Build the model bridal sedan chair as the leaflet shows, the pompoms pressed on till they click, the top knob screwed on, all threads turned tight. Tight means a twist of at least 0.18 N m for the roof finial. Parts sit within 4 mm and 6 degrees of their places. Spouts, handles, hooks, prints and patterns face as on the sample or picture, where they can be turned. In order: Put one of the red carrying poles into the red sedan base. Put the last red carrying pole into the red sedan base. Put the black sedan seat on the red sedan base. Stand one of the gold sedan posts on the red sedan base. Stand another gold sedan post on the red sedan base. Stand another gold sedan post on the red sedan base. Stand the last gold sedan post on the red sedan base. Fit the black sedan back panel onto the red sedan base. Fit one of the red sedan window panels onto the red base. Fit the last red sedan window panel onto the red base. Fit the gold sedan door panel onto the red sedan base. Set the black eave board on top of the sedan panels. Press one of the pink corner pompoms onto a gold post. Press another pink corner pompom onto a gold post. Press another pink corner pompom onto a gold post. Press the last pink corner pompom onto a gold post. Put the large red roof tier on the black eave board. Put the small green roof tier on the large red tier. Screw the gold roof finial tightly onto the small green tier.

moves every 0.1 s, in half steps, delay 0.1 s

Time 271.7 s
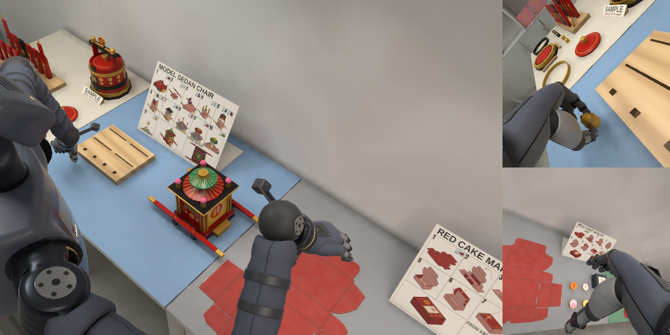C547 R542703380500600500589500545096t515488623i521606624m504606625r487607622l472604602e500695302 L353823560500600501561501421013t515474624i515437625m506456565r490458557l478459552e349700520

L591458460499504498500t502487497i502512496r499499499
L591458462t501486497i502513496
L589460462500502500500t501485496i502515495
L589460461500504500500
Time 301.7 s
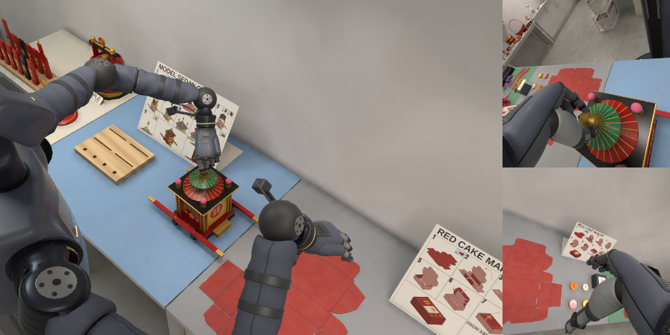C547 R543703380500600500589500545096t515488623i521606624m504606625r487607622l472604602e500695302 L477776506501600499509501600011t516471625i515434625m507455563r490457556l478458551e411702519

L500500500502612501500e598492450
L500500500502612501500
L500498500502604501500
L500498500502564501500
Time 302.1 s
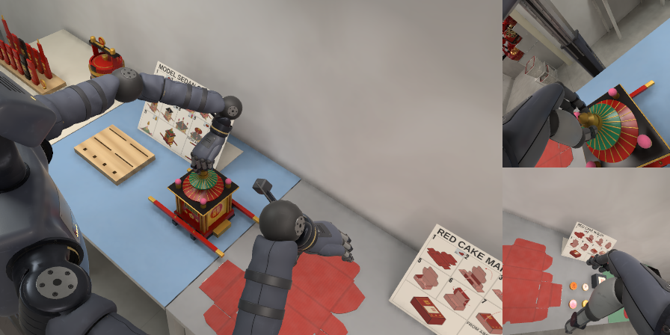C547 R543703380500600500589500545096t515488623i521606624m504606625r487607622l472604602e500695302 L477776506500600499579501562011t516471625i515434625m507455563r490457556l478458551e428701509

L499498502502524501500
hold
hold
L500498500
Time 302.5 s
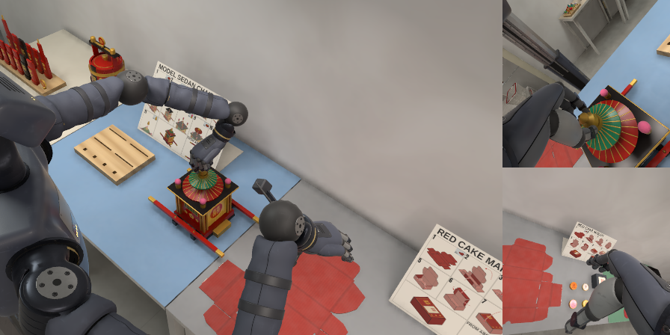C547 R543703380500600500589500545096t515488623i521606624m504606625r487607622l472604602e500695302 L477776506499600499585501553011t516471625i515434625m507455563r490457556l478458551e429701508

hold
L501498498502492499500t499493498i501507498e501492502
L500500500502480499500t500499500i500501500
L498500501500454500500t500501500i500499500
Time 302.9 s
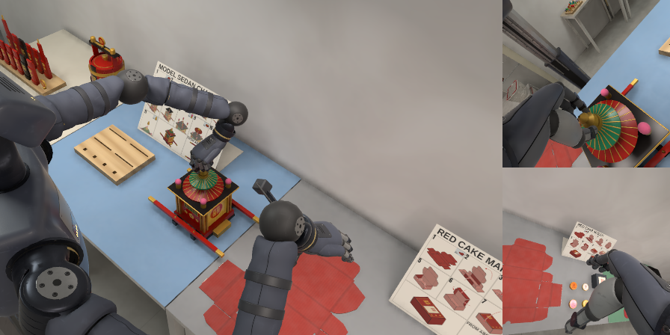C547 R543703380500600500589500545096t515488623i521606624m504606625r487607622l472604602e500695302 L477776506499600500581500559013t515472625i515434625m507455563r490457556l478458551e429700508

L498500501500420500500t500502500i500497500
L498500501500400500500t501502500i500497500e433502542
L499500502499392498500
L498500501499390498500i500501500e404494550
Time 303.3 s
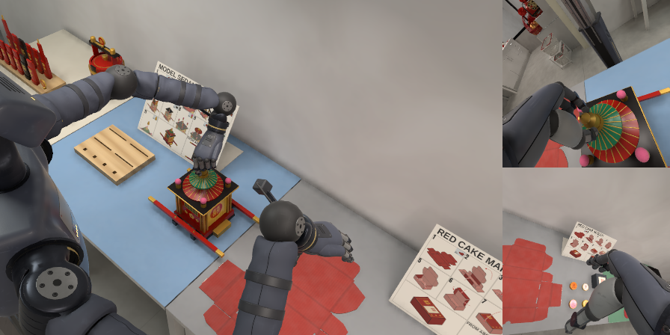C547 R543703380500600500589500545096t515488623i521606624m504606625r487607622l472604602e500695302 L477776506499600500525500597017t516474625i515430625m507455563r490457556l478458551e416701516

L498500501500390500500t500502500i500501500m500501505r500500503l501502502
L498500501500392500500t499502500m500502507r500501504l500501503
L498500501501392498500m500501507r501503504l501502503e400478530
L499498498501402498500m500500502r500502504l501501505
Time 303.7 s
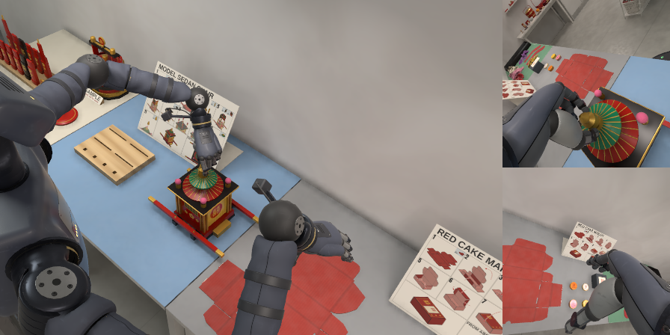C547 R543703380500600500589500545096t515488623i521606624m504606625r487607622l472604602e500695302 L477776507499600500445499584017t515476625i515431625m507457570r490459560l478460554e395698524

L499498498499420498500m500500502r500501504e446466513
L500500500499434498500m500500502r500500502l500500503
L500500500501440498500r500500502l500500502e481464505
L499500498500448500500m499500502r500500502
